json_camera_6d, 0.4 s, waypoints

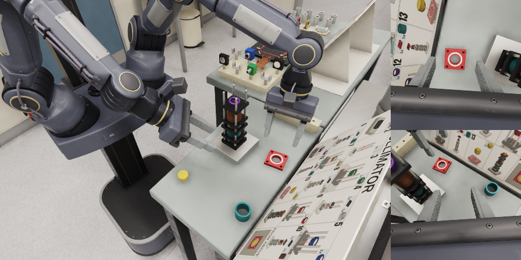R 33 17 609, 80 42 43, -1 72 -69, 48. L 223 17 672, -5 83 55, -85 -33 42, 64. Base. Camera 630, -9 -69 -72
{"right": {"position": [0.033, 0.017, 0.609], "rotation": [0.601, -0.549, -0.581, -0.010, 0.722, -0.692], "gripper": 0.048}, "left": {"position": [0.223, 0.017, 0.672], "rotation": [-0.526, 0.448, -0.723, -0.849, -0.326, 0.416], "gripper": 0.064}, "base": [0.000, 0.000, 0.000]}

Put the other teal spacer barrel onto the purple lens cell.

{"right": {"position": [0.098, 0.168, 0.607], "rotation": [0.645, -0.505, -0.574, -0.046, 0.724, -0.688], "gripper": 0.048}, "left": {"position": [0.223, 0.017, 0.672], "rotation": [-0.526, 0.448, -0.723, -0.849, -0.326, 0.416], "gripper": 0.064}, "base": [0.000, 0.000, 0.000]}
